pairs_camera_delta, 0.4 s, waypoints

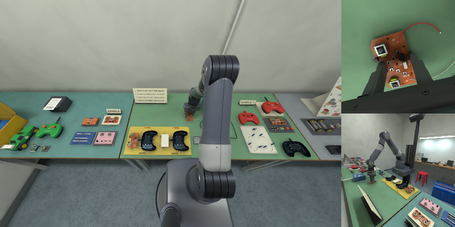R 147 9 883, -4 59 80, 99 -7 11, 43. Base. Head 0 54. Camera 740, 0 -58 -81

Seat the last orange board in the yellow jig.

position x=-29 y=-16 z=-37 rotation rx=+0.4 ry=+0.9 rz=-0.4 grip=-3 | base forward=+0 left=+0 turn_left=+0.0 | head pan=+0.1 tilt=-0.1
